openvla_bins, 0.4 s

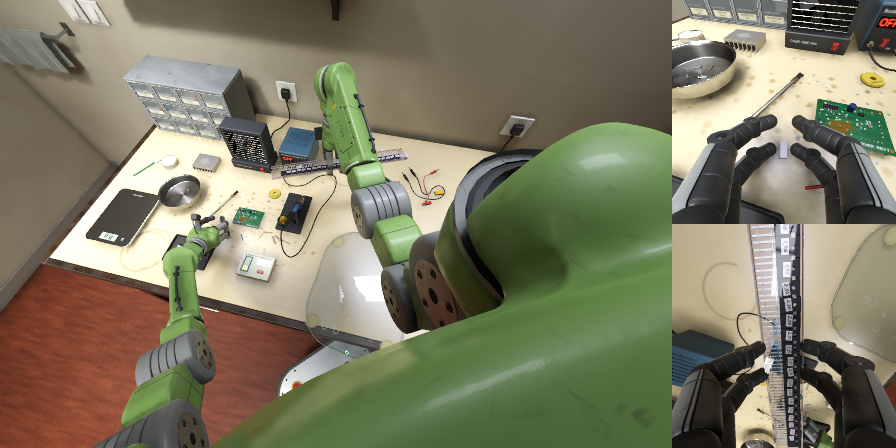R -7 -185 816, -2 50 87, 17 86 -48, 37, tips 17 -27 145, 18 26 145, -18 27 146, -18 -27 146. L -410 -1 932, -1 -43 90, 100 -1 1, 15, tips 18 16 147, 18 -15 147, -18 -16 147, -18 16 147. Head -32 60. Camera 839, 0 -49 -87

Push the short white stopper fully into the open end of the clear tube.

128 128 128 128 128 128 45 128 128 128 128 128 128 128 128 128 128 128 128 128 128 128 128 128 128 5 128 121 128 128 133 128 128 133 128 128 124 129 128 128
